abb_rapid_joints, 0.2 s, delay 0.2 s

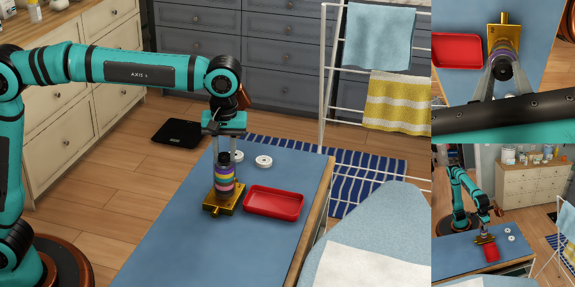R joints 6 8 85 0 87 -92, 740 -67 161, 0 0 -100, -100 6 0, 31. Camera 759 -1250 937, -3 85 -53, 100 3 -1
MoveAbsJ [5.7,8.1,85.0,0.1,86.5,-92.2], vmax, fine, tool0;
g_MoveTo 30.6;

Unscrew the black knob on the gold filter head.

MoveAbsJ [5.7,8.3,84.8,0.2,86.7,-149.5], vmax, fine, tool0;
g_MoveTo 0.0;
